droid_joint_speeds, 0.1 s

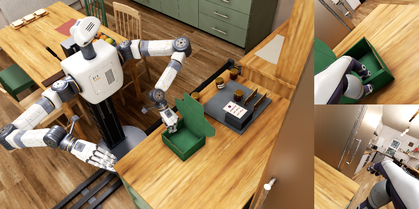R joints 95 78 -75 109 88 -40 24, 590 -301 352, 42 37 -83, 84 19 51, 96, tips 15 -12 123, 21 106 124, 4 106 125, -13 107 122, -28 104 102. L joints 98 38 -113 118 48 -66 89, 528 104 72, 0 0 -100, -100 8 0, 5, tips 15 -35 124, 24 -55 126, 7 -55 125, -10 -42 56, -22 -42 51. Torso joints 659. Base. Camera 1221 -449 1288, -54 39 -74, 68 72 -12

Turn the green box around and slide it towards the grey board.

[0.00, 0.00, 0.00, -0.01, 0.01, 0.00, -0.01, 0.00, 0.000, 0.000, 0.000, 0.000, 0.000, 0.000, 0.000, 0.000, 0.000, 0.000, 0.000, 0.000, 0.000, 0.000, 0.000, 0.09, 0.43, -0.13, 0.03, 0.13, 0.65, -0.91, 1.00, 0.000, 0.000, 0.000, 0.000, 0.000, 0.000, 0.000, 0.000, 0.000, 0.000, 0.000, 0.000, 0.000, 0.000, 0.000, 0.000, 0.000, 0.000, 0.00]
